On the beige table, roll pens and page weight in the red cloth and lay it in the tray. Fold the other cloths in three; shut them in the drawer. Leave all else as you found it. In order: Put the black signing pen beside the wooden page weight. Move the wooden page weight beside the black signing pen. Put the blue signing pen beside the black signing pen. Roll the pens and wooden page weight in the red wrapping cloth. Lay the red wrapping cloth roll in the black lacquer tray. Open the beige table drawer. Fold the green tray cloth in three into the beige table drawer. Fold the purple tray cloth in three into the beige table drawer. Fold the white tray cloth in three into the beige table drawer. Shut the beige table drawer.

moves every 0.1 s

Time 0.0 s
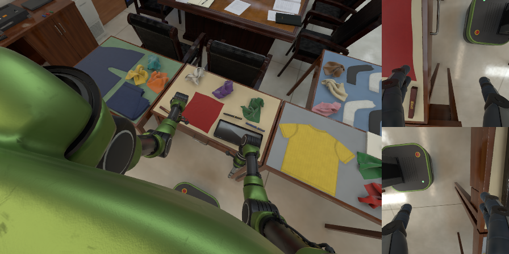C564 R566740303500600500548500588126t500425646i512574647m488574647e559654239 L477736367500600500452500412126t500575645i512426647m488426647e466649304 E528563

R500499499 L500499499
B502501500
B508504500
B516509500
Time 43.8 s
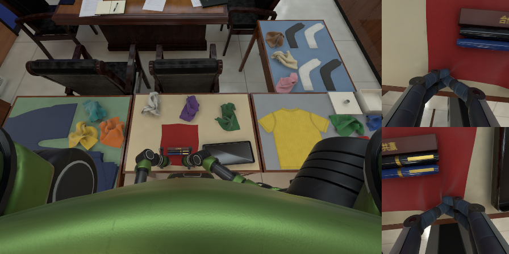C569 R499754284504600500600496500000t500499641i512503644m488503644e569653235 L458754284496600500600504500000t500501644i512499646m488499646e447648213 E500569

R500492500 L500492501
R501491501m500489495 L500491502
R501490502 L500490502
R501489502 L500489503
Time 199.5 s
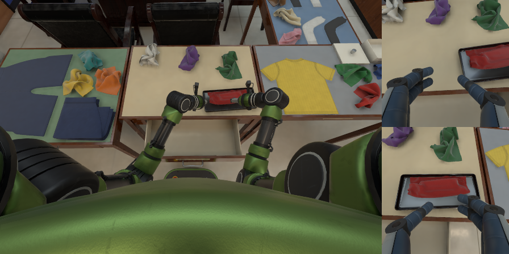C569 R565678360502581558599491509046t500468646i512531647m488531646e556655250 L505678360499580559599509491046t500532646i512469647m488469647e448654253 E500569

R486494517499513511500 L508490540497487489500
R491496510 L505493525498492493500
R496497504500503504500
hold
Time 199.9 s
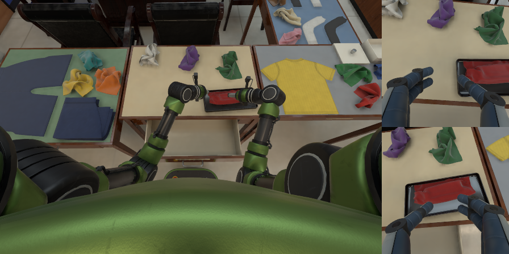C569 R562677363500582557600500500046t500468646i512531647m488531646e556655252 L507677368499582557600501500046t500532646i512469647m488469647e452653261 E500569

hold
hold
hold
hold
hold
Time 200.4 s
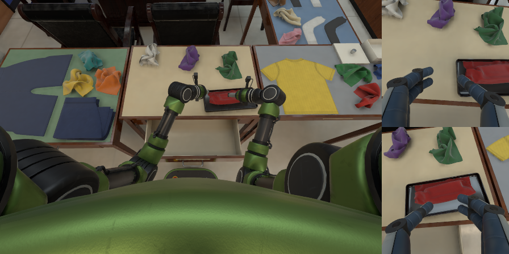C569 R562677364500582557600500500046t500468646i512531647m488531646e556655252 L507677368500582557600501500046t500532646i512469647m488469647e452653262 E500569

L500499499
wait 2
B503498500
B512493500
B524487500
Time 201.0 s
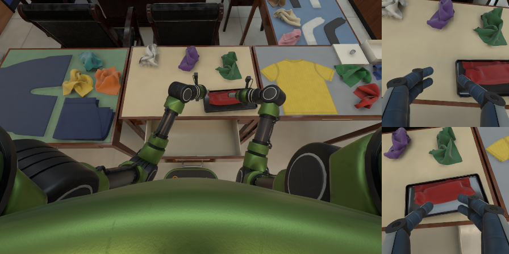C569 R563676364500582558600500500046t500468646i512531647m488531646e557655254 L508676369500582558600500500046t500532646i512469647m488469647e453653264 E500569

B535480500
B544474500
B550471500
B552470500
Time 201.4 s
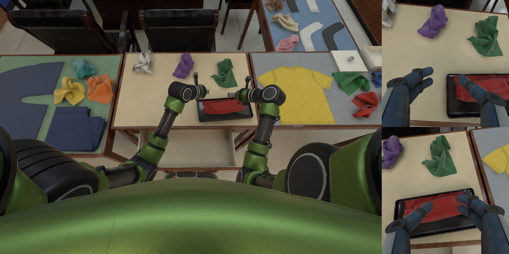C569 R562677364500582557600500500046t500468646i512531647m488531646e557655252 L507676369500582557600501500046t500532646i512469647m488469647e452653262 E500569

B551470500
B547473501
B540477501
R498498497 B531482500
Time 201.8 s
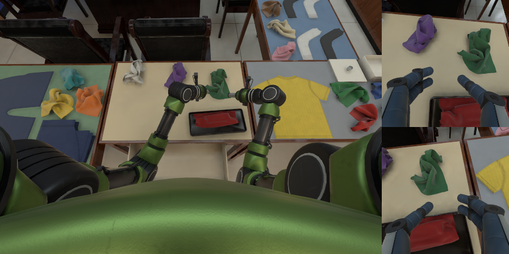C569 R562677363499582557600500501046t500468646i512531647m488531646e556654251 L507677368499582557600501500046t500532646i512469647m488469647e451653260 E500569

B520489500
hold
hold
hold
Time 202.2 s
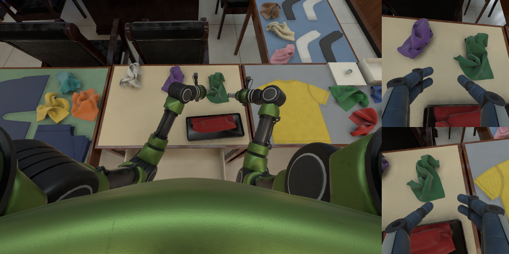C569 R562677362500582557600500501046t500468646i512531647m488531646e556655250 L507676367500582557600501500046t500532646i512469647m488469647e451653260 E500569

hold
hold
hold
hold
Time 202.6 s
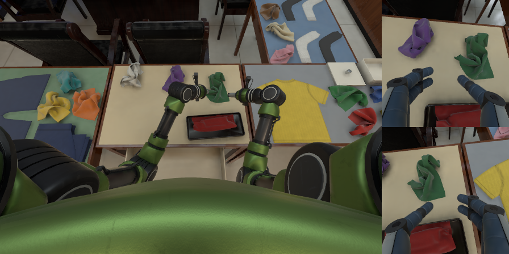C569 R562677364500582557600500500046t500468646i512531647m488531646e556655252 L507677368500582557600501500046t500532646i512469647m488469647e452653262 E500569

hold
hold
L499499498
hold
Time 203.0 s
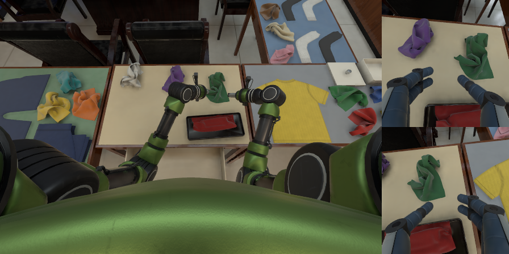C569 R562677364500582557600500500046t500468646i512531647m488531646e557655252 L507676368500582557600501500046t500532646i512469647m488469647e452653262 E500569

hold
hold
L503504505497495498500
L506509510494490496500
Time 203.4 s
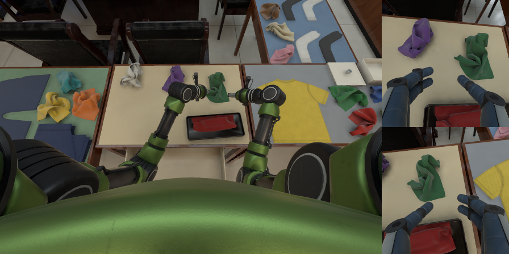C569 R562677364500582557600500500046t500468646i512531647m488531646e556655252 L507677369499582557600500501046t500532646i512469647m488469647e452653262 E500569

L509513515491486494500
L510515517490484494500
L510514518490483494500
L510514517490483494500
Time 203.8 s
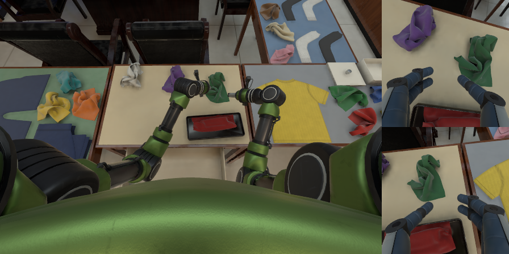C569 R562677364500582557600500500046t500468646i512531647m488531646e556655252 L510682374496588547598495518046t500532646i512469647m488469647e456651269 E500569

L509514517490484494500
L509515517490484493500
L509515517490484493500
L509515518490484493500
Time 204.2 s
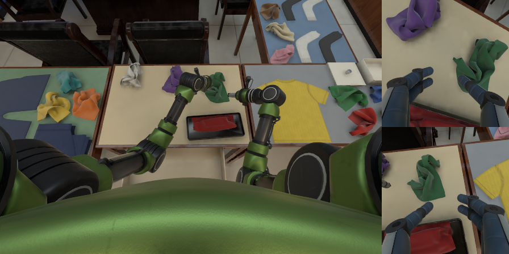C569 R562677363500582557600500500046t500468646i512531647m488531646e556655252 L514687380495593535593491537046t500532646i512469647m488469647e460648278 E500569

L509514518490484494500
L509514518490484494500
L509514517490484494500
L509515517490483494500
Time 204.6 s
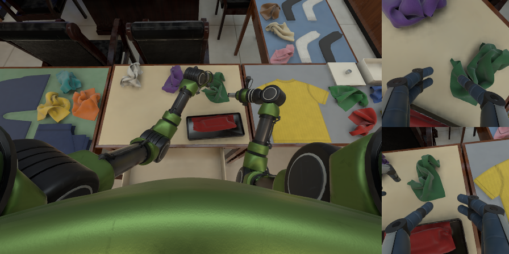C569 R562677363500582557600500500046t500468646i512531647m488531646e556655252 L517692385496597523583491554046t500532646i512469647m488469647e465644286 E500569

L509516516490483493500
L509518516490484494500
L508522515491487495500
L508526513491489497500
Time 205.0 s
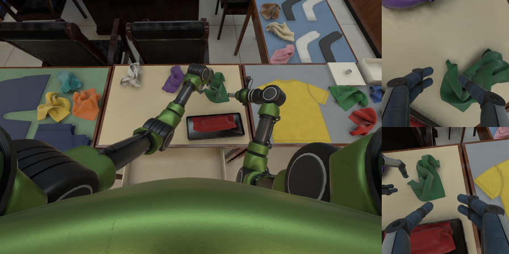C569 R562677363500582557600500500046t500468646i512531647m488531646e556655252 L520699391499599511572493569046t500532646i512469647m488469647e469637296 E500569

L508530511491491499500
L508531509492493499500
L505526505494495500500
L502520501
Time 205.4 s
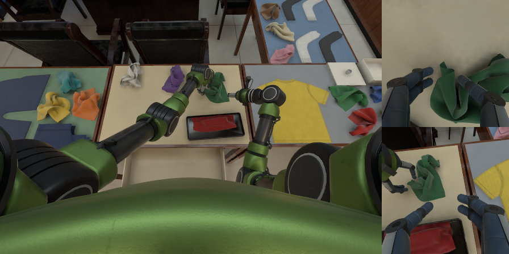C569 R562677363500582557600500500046t500468646i512531647m488531646e556655251 L523709394500600501565499576046t500532646i512469647m488469647e474627306 E500569

L500511499
hold
hold
Lt500499500i500501500m500501500
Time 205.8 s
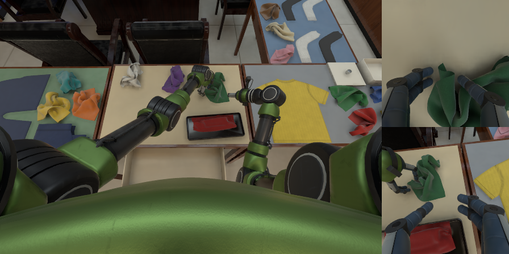C569 R562677363500582557600500500046t500468646i512531647m488531646e556655252 L523712395500600500564500577046t500532646i512469647m488469647e476624309 E500569

Lt500494499i500505499m500505499
Lt500489497i500509498m500509498
Lt500486496i500511497m500511497
Lt500489497i500509498m500509498
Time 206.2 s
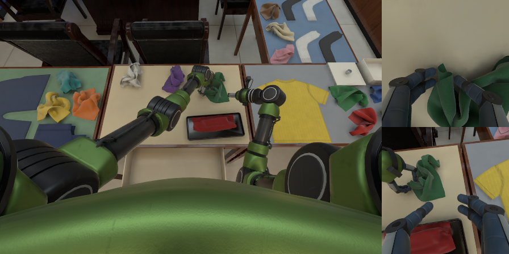C569 R562677363500582557600500500046t500468646i512531647m488531646e556655252 L523712394500600500564500577028t500522643i512476645m488477645e476624309 E500569

Lt500496500i500504500m500504500
Lt500502502i500500501m500499501
Lt500505502i500497501m500497501
Lt500505502i500498501m500497501
Lt500504502i500498502m500498502
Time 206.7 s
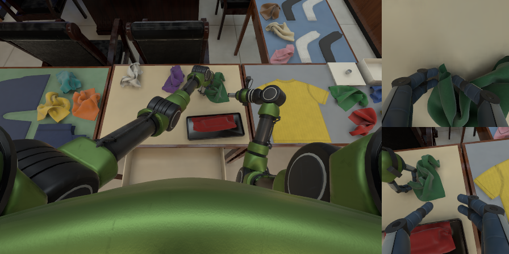C569 R562677363500582557600500500046t500468646i512531647m488531646e556655252 L523712394500600500564500577026t500521644i512478646m488478646e476624309 E500569

Lt500501501i500500501m500500501
Lt500497500i500502500m500502500
Lt500491497i500507498m500507498
Lt500487496i500510497m500510497
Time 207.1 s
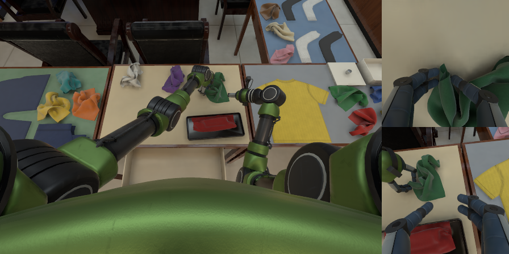C569 R562677363500582557600500500046t500468646i512531647m488531646e556655252 L523712394500600500564500577018t500517643i512482645m488482645e476624309 E500569

hold
Lt500493498i500506499m500506499
Li500504500m500504500
Lt500497500i500504500m500504500
Lt500497500
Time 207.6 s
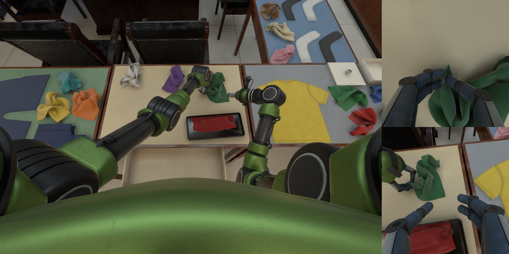C569 R562677363500582557600500500046t500468646i512531647m488531646e556655252 L523712394500600500564500577000t500507641i512490644m488490644e476624309 E500569

Lt500497500i500503500m500503500
Lt500497499i500503499m500503499
Lt500496499i500504499m500504499
Li500505499m500504499
hold
Lt500495498m500504499
Li500505498
Lm500505499
hold
Li500506498
hold
Lt500494498
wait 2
Lm500505498
hold
L498499498
hold
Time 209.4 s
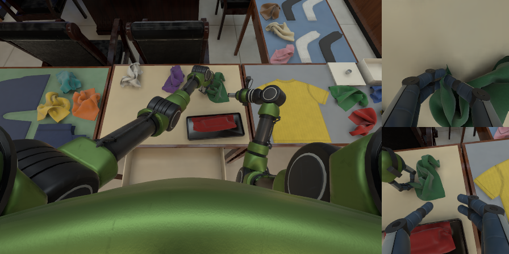C569 R562677363500582557600500500046t500468646i512531647m488531646e556655252 L523712394500600500564500577000t500506642i512492645m488493645e476624309 E500569

L498499497
hold
hold
hold
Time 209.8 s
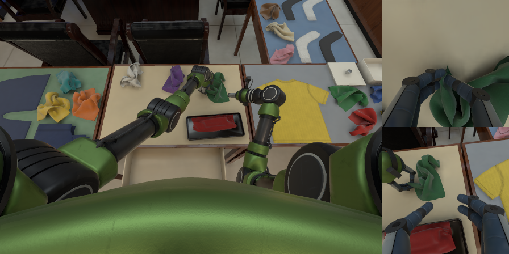C569 R562677363500582557600500500046t500468646i512531647m488531646e556655252 L523712394500600500564500577000t500506642i512492645m488493645e475625308 E500569

hold
L499494498
L499490497
L499486497
L500483496501501500500
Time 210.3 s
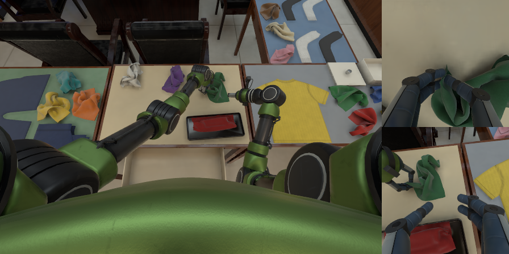C569 R562677363500582557600500500046t500468646i512531647m488531646e556655251 L523710394500600500564500577000t500506642i512492645m488493645e474627306 E500569

L501475494504503500500
R499499498t500496500i500504500m500504500 L501466492508506500500
R495498494503497501500t500495500i500505500m500505500 L501459490510508501500
R491497490507494502500 L501455489512510501500
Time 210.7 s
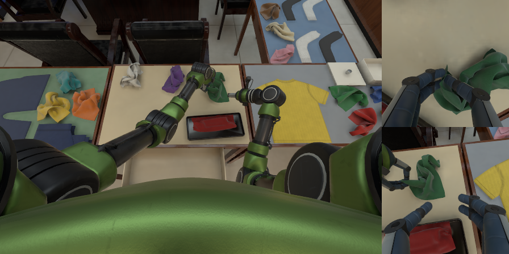C569 R562677363499582558600500501051t500465646i512534647m488533646e556655251 L523700392500600507568495573000t500506642i512492645m488493645e472634299 E500569

R488496487510492503500 L501454489512510501500
R487496486511491504500 L500454489512510501500
R487496486510490504500 L498453490512511502500
R487497486510490504500 L496453490513511504500
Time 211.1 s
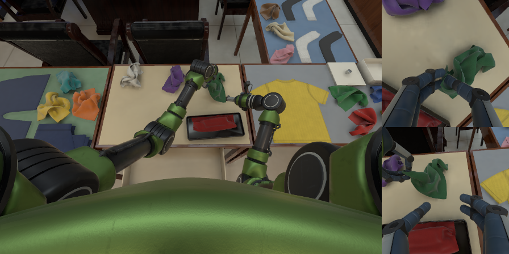C569 R558675359490574566599504511055t500463646i512536647m488535646e554655245 L524685389500598521576487563000t500506642i512492645m488493645e469640291 E500569

R487497486510490504500 L494453489513511505500
R487496486511490504500 L493452489514511505500
R487496485511490504500 L492451489514511505500
R487496485511491504500 L492451488514511505500i500507498
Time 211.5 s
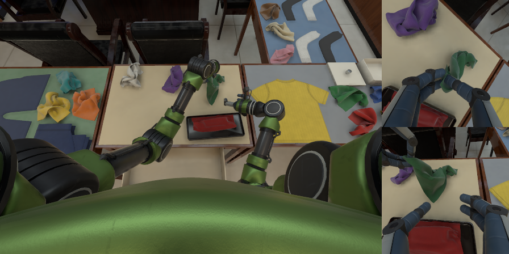C569 R554674355479566572597506523055t500463646i512536647m488535646e552654239 L522669386498593536584482550000t500506642i512492645m488493645e466644285 E500569

R487496486511491504500 L492451488514511505500
R486497486511491504500 L492452488513511505500t500494498
R487497486510490504500 L490453488513511505500m500506498
R487497486510490504500 L488455488513511505500t500493497i500507497
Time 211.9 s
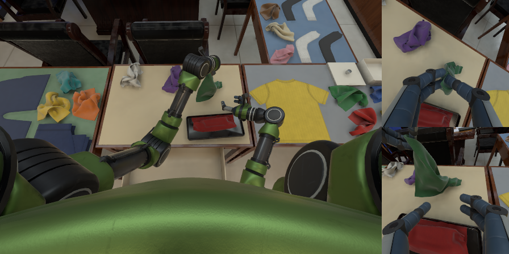C569 R549673351468555577594507534055t500463646i512536647m488535646e550654235 L519654383499586550591480536000t500506643i512492646m488493645e465646281 E500569

R487496486510490503500 L485457488513511506500
R487497486511490503500 L482460487513510507500
R487497486511490504500 L479464485512509508500
R487496487511490504500 L477465485512508509500
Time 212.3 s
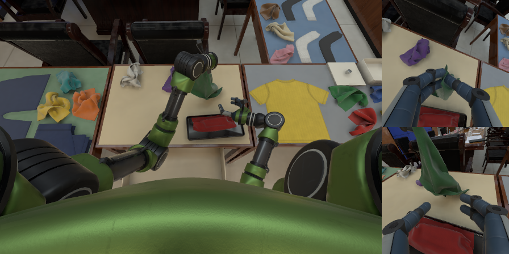C569 R545672347457544579589506545055t500463646i512536647m488535646e548653232 L514640379500578563596483522000t500506643i512492646m488493645e462648278 E500569

R487496487510491504500 L476467485512508509500
R487497487510491504500 L475467485512508509500
R487497486510490504500 L475467484512509509500
R487497486511490504500 L475467484512509509500
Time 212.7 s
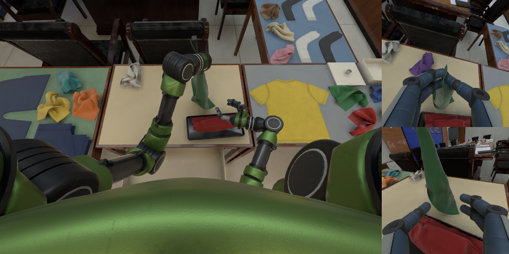C569 R541671343447533578584504555055t500463646i512536647m488535646e547653231 L506629375499568573599490511000t500506643i512492646m488493645e459649275 E500569

R487496486511490504500 L475467484512509509500
R488497487510491504500 L476469485511508508500
R491497491507494502500 L483478489508505506500
R495498495504496501500 L490487494
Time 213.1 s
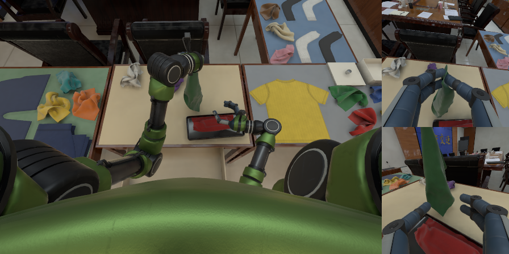C569 R537670339438522576577500563055t500463646i512536647m488535646e547653230 L499619371500559581600499501000t500506643i512492646m488493645e457650273 E500569

hold
hold
L500499499
hold
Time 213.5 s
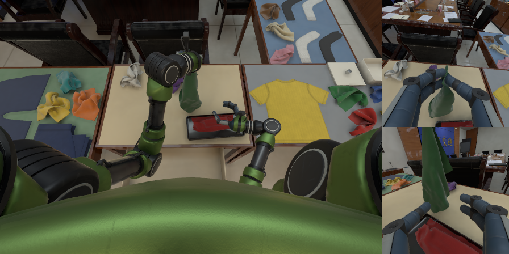C569 R536669338437521575576500564055t500463646i512536647m488535646e547653231 L498618370500558582600500500000t500506643i512492646m488493645e456650273 E500569

hold
hold
hold
R499500499
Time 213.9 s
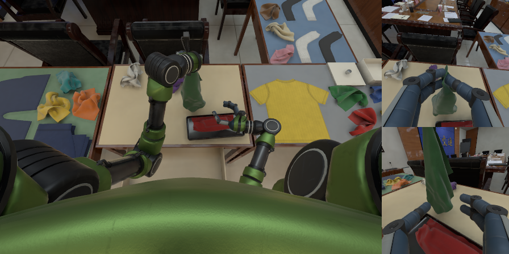C569 R536669338437521575576500565055t500463646i512536647m488535646e547653231 L498618370500558582600500501000t500506643i512492646m488493645e457650273 E500569

hold
hold
hold
hold
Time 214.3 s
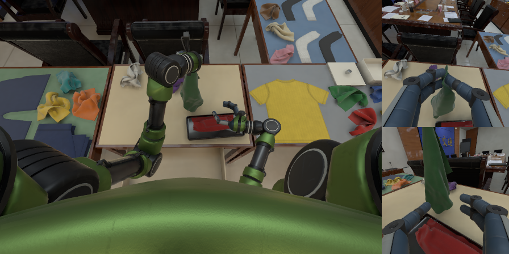C569 R536669338437521575576500565055t500463646i512536647m488535646e547653231 L498618370500558582600500501000t500506643i512492646m488493645e457650273 E500569

hold
hold
hold
hold
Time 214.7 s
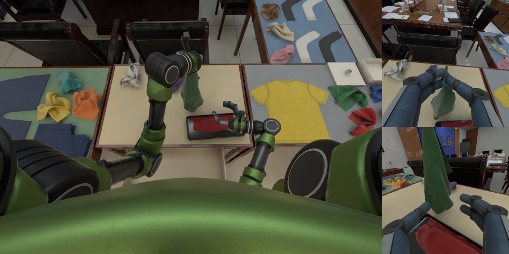C569 R536670338437521575576500565055t500463646i512536647m488535646e547653231 L498618370500558582600500501000t500506643i512492646m488493645e457650273 E500569

hold
hold
hold
hold
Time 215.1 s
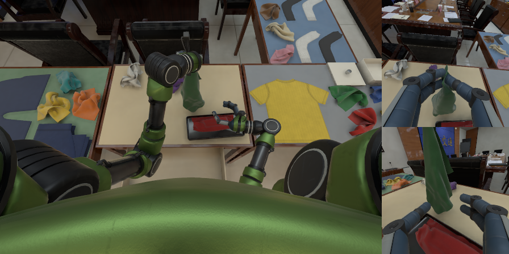C569 R536669338437521575576500565055t500463646i512536647m488535646e547653231 L498618370500558582600500501000t500506643i512492646m488493645e457650273 E500569

hold
hold
hold
hold
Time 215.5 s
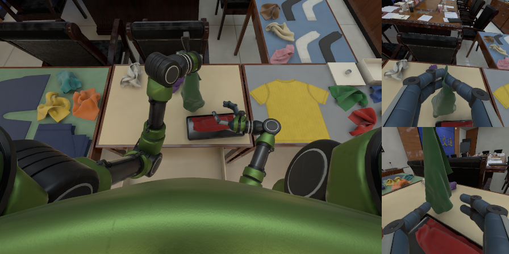C569 R536669338437521575576500565055t500463646i512536647m488535646e547653231 L498618370500558582600500501000t500506643i512492646m488493645e457650273 E500569

hold
hold
hold
hold
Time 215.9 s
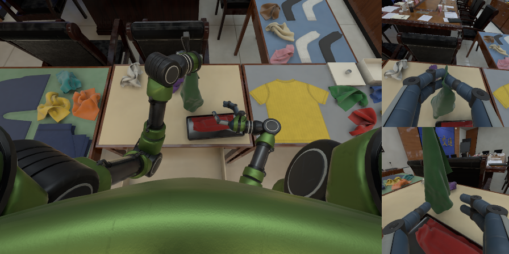C569 R536669338437521575576500565055t500463646i512536647m488535646e547653231 L498618370500558582600500501000t500506643i512492646m488493645e457650273 E500569

hold
hold
hold
hold
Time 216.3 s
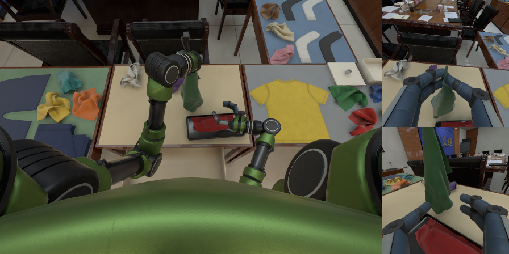C569 R536669338437521575576500565055t500463646i512536647m488535646e547653231 L498618370500558582600500501000t500506643i512492646m488493645e457650273 E500569

hold
hold
hold
hold
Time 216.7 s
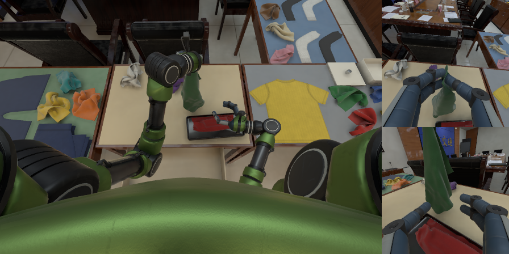C569 R536669338437521575576500565055t500463646i512536647m488535646e547653231 L498618370500558582600500501000t500506643i512492646m488493645e457650273 E500569

hold
hold
hold
R498497502500499500500t500505500i500495500m500495500 L497498498501504500500
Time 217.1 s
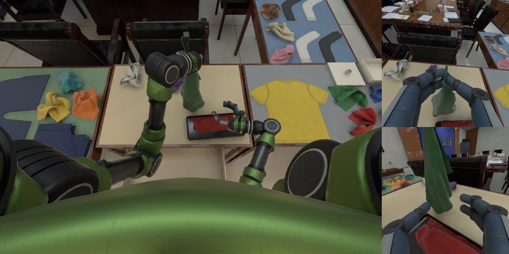C569 R536669338437521575576500565055t500463646i512536647m488535646e547653231 L498618370500558582600500501000t500506643i512492646m488493645e457650273 E500569

R496494506501498501500 L494496497502508500500
R494493508501497501500t500505500i500495500 L491495497503510499500
R493492509501496501500t500504499m500497500 L490495496503511499500
R493492509501496501500t500501500m500499500 L491496496502511499500
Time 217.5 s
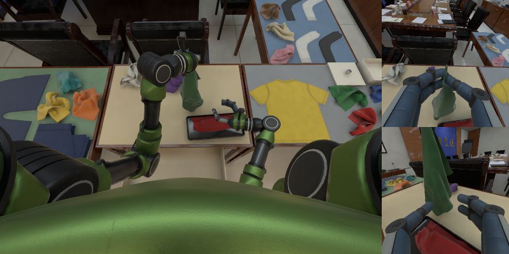C569 R535668341435520573575500567045t500469646i512531647m488531646e549653233 L496617370508555583600499491000t500506643i512492646m488493645e454651272 E500569

R494492510501496501500 L491495496502512499500
R494492510501496501500 L491495496503512499500
R494492510501496501500 L491495496503512499500
R494492509501496501500 L491495496503511500500
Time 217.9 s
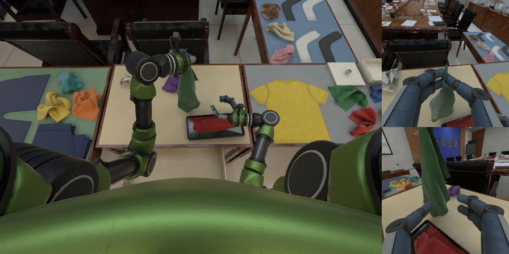C569 R533665344431518570571500570045t500469646i512530647m488530646e551654237 L494615369520553583597499478000t500506643i512492646m488493645e451651272 E500569

R494492509501496501500 L491494496502511500500
R494492509502496501500 L491494497502511499500
R494492510502496501500 L491495497503511499500
R494492510501497501500 L491495497503511499500
